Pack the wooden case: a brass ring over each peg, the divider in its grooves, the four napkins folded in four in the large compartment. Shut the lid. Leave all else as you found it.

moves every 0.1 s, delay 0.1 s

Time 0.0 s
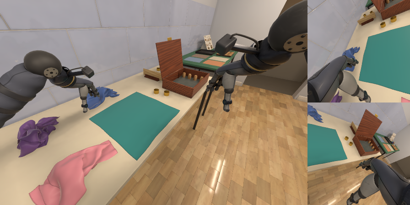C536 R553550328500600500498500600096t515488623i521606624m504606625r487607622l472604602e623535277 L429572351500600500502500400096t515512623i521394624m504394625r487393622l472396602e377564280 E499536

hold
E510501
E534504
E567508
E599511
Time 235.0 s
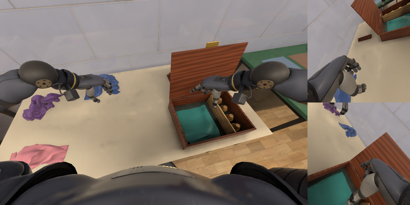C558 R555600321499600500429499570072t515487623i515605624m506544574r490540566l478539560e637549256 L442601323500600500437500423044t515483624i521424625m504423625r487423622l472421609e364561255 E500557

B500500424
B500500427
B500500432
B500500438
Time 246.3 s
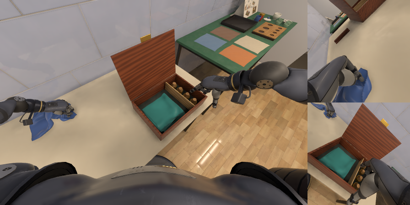C558 R555600321500600500429499570072t515487623i515605624m506544574r490540566l478539560e637549257 L370653325501600500416501446000t508445620i520465619m506452567r490458556l478458551e364565249 E500557

L501494500
L502491500r500499500
L501490500
L501489500
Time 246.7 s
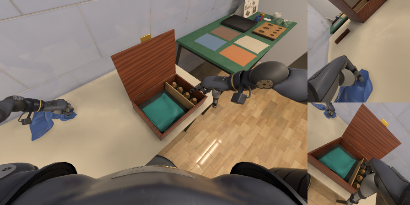C558 R555600321500600500429499570072t515487623i515605624m506544574r490540566l478539560e637549257 L370650325501600501416501446000t508445620i520465619m506452567r490457556l478458551e363563248 E500557

L501489500
L501489500
L501491500
L501494500t507512505i498484507m500502499r500500501l501501501
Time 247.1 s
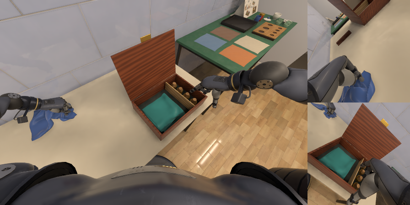C558 R555600321500600500429499570072t515487623i515605624m506544574r490540566l478539560e637549257 L371646325501600501416501446000t508445620i520465619m506452567r490457556l478458551e363561247 E500557

L501497500t507512504i498483507m500504501r500502504l501502504
Lt506511503m500504503r500502506l501502506
Lm500502505r500502506l500502506
Lm500500505r500501505l500501504
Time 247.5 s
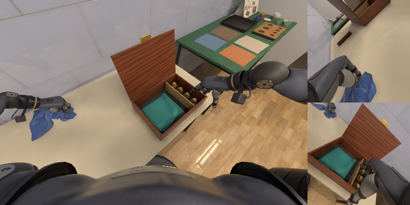C558 R555600321500600500429499570072t515487623i515605624m506544574r490540566l478539560e637549257 L371644325501600501416501446000t508451621i519457623m506456569r490459561l479460556e363560246 E500557

L500500500t506506502i500492503
Lt505505502
hold
Lt505504502i501493503m500500499
Lr500500499
Lt504504501l501500499
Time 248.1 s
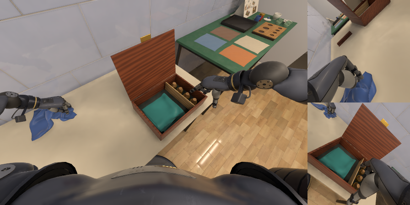C558 R555600321500600500429499570072t515487623i515605624m506544574r490540566l478539560e637549257 L371644325501600501416501446000t509452621i519457623m506456573r490460565l478461558e363560247 E500557

hold
L500499500i501493503
L500498500t503507502i501490503m500500501r500500501l500500501
L501496501t503513502i500486504m500500502r500500502
L501494501i500487503l500500502
L501492501t502512501i500487502
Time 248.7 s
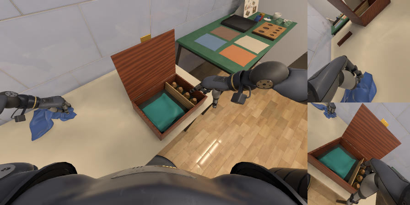C558 R555600321500600500429499570072t515487623i515605624m506544574r490540566l478539560e637549257 L371643325501600501416501446000t511460622i520448626m506456574r490460565l479461559e363559246 E500557

L501491501t501504501i499491501
L501492501t501506501i498489501
L502492501t501501501i498494499
L502492501t501505501i498491499
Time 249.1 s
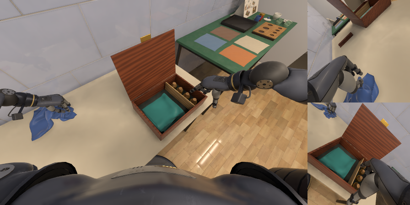C558 R555600321500600500429499570072t515487623i515605624m506544574r490540566l478539560e637549257 L371640325501600500416501446004t512468623i519442627m506456574r490460566l479461560e362558246 E500557

L501492501t501501501i498495499
L501492501t501504501i498494499
L501492501t501501500i499499499
L501493501t501505500i499496499
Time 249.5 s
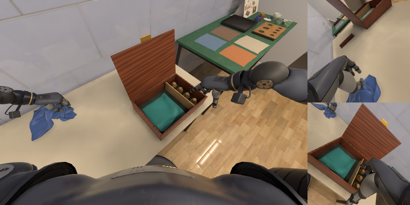C558 R555600321500600500429499570072t515487623i515605624m506544574r490540566l478539560e637549257 L372636326501600501416501446013t513472624i516433626m506456574r490460566l479461560e362557245 E500557

L501495501
Lt501503500i499497500
hold
hold
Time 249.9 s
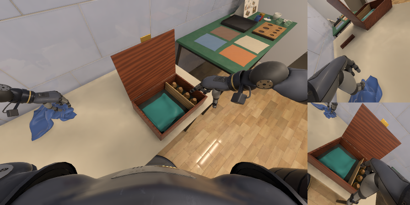C558 R555600321500600500429499570072t515487623i515605624m506544574r490540566l478539560e637549257 L372634326501600501416501446018t515476624i515430626m506456574r490460566l479461560e362556245 E500557

hold
Lt500505501i500494501m500500504r500500502
Lt500516502i500484502m499498521r500501515l501502506
Lt500528501i502475501m498469545r498490540l500498528
Lt500529498i504475498m498443544r496456552l497473546
Lt500520497i504481496m499443525r496441538l493443537
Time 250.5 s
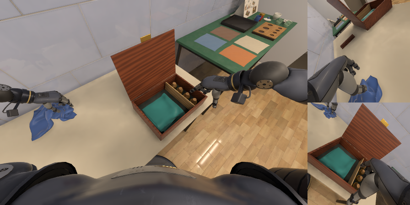C558 R555600321500600500429499570072t515487623i515605624m506544574r490540566l478539560e637549257 L372634326501600501416501446058t515498626i517408628m505441612r489457597l479463580e362556245 E500557

Li504490497m500470505r499448514l493439512
Lm500488499r501473500l496462495
Lr501488498
Ll500495498
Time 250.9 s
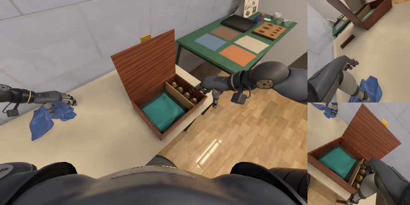C558 R555600321500600500429499570072t515487623i515605624m506544574r490540566l478539560e637549257 L372635326501600501416501446096t515512623i521398625m504396625r487397623l472398604e362556245 E500557

hold
Ri501500500m500500505r500500502
Ri503500500m499503522r500499515l501498506
Ri505501500m498526543r498510540l501502528
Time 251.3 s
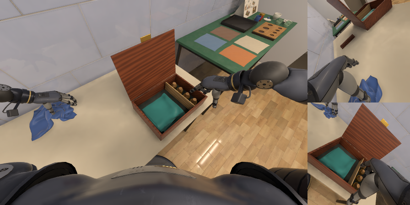C558 R555600321500600500429499570072t515487623i516605624m506544575r490540566l478539560e637549257 L372635326501600501416501446096t515512623i521398625m504394625r487394622l472397603e362556245 E500557

Rm498549542r496544552l497528547
Rm499557525r496559538l492557538
Ri501500500m500533507r499552514l492555515
Rm500517500r501527500l497534496
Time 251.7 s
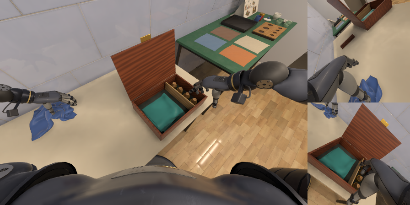C558 R555600321500600500429499570096t515487623i520606624m504596626r486588624l473579611e637549257 L372634326501600501416501446096t515512623i521398625m504394625r487394622l472397603e362556245 E500557

Rr501512498l500516493
Rl500510495 Li500497499m500501500r500501500l500499499
L500500499500498500500
L500501499500494500500t500497501i500499500m500503500r500503500l499500500
